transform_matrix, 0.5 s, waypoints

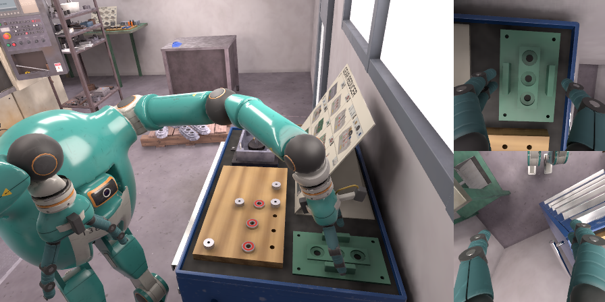R 367 -149 1073, 0 0 -100, 0 100 0, 126, tips 0 -75 146, 12 74 147, -12 74 147. L 724 201 1004, 30 14 -94, 43 -90 0, 107, tips 0 63 145, 12 -61 147, -12 -62 147. Base. Camera 842 -281 1534, -54 66 -52, 80 59 -8
right matrix: -1.000 0.000 0.002 0.367 0.000 1.000 0.000 -0.149 -0.002 0.000 -1.000 1.073; gripper: 0.126; thumb: 0.000 -0.075 0.146; index: 0.012 0.074 0.147; middle: -0.012 0.074 0.147
left matrix: 0.849 0.433 0.304 0.724 0.409 -0.901 0.141 0.201 0.335 0.005 -0.942 1.004; gripper: 0.107; thumb: 0.000 0.063 0.145; index: 0.012 -0.061 0.147; middle: -0.012 -0.062 0.147
base: 0.000 0.000 0.000

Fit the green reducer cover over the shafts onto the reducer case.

left matrix: 0.848 0.433 0.305 0.725 0.410 -0.901 0.141 0.203 0.336 0.005 -0.942 0.985; gripper: 0.108; index: 0.012 -0.062 0.147; middle: -0.012 -0.062 0.146
